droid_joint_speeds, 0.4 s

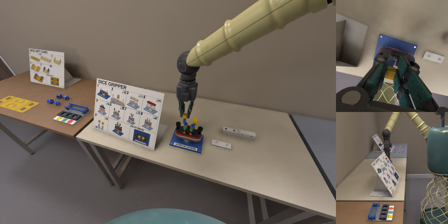R joints 147 14 37 115 -41 -53 68, 623 -35 195, 0 -4 -100, -22 -98 4, 19. Torso joints 597. Base. Camera 134 7 605, 76 7 -65, 9 -100 0

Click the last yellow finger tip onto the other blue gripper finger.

[0.00, -0.01, -0.01, 0.02, -0.03, 0.04, 0.00, 0.91, 0.000, 0.000, 0.000, 0.000]
